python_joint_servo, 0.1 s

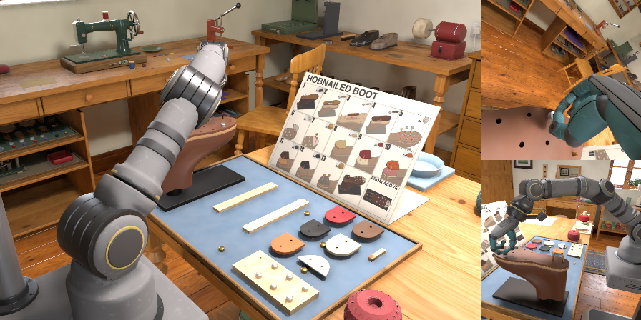R joints -9 50 49 58 -32 49 -7, 534 379 189, 0 -1 -100, 58 82 0, 0, tips 14 33 91, 16 43 92, 6 36 62. Torso joints 502. Base. Camera -140 -553 609, 58 69 -43, 76 -64 -1
arm.servo_j([-0.164, 0.867, 0.860, 1.016, -0.552, 0.850, -0.117])
arm.gripper.move(0.000)
arm.move_thumb(0.014, 0.033, 0.091)
arm.move_index(0.016, 0.043, 0.092)
arm.move_middle(0.006, 0.036, 0.062)
torso.move(0.502)
base.move(0.000, 0.000, 0.000)

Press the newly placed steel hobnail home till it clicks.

arm.servo_j([-0.159, 0.871, 0.855, 1.035, -0.555, 0.829, -0.114])
arm.move_thumb(0.015, 0.034, 0.090)
arm.move_index(0.017, 0.040, 0.090)
arm.move_middle(0.006, 0.037, 0.062)
